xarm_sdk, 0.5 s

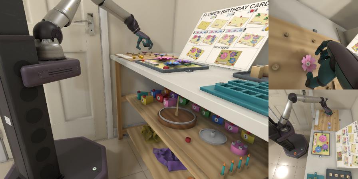R 693 -146 825, 0 0 -100, 44 -90 0, 35, tips 15 13 111, 15 82 112, 6 43 74, -9 40 66, -22 39 59. Base. Camera -352 -697 901, 81 50 -31, 52 -85 0
arm.set_servo_cartesian([693.4, -145.7, 824.9, -179.7, 0.0, 25.9])
arm.set_gripper_position(309)
arm.move_thumb(15.3, 12.7, 111.2)
arm.move_index(14.7, 82.0, 112.0)
arm.move_middle(6.4, 43.4, 74.1)
arm.move_ring(-9.5, 39.7, 65.7)
arm.move_little(-21.6, 38.8, 59.5)
base.move(0.0, 0.0, 0.0)

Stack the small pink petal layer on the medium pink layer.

arm.set_servo_cartesian([692.5, -146.6, 813.5, -179.7, 0.0, 25.9])
arm.set_gripper_position(282)
arm.move_thumb(15.3, 14.0, 109.0)
arm.move_index(15.8, 79.8, 110.1)
arm.move_middle(6.4, 43.4, 75.0)
arm.move_ring(-10.4, 40.7, 65.7)
arm.move_little(-20.6, 38.8, 59.5)
base.move(-0.2, 0.2, 0.0)
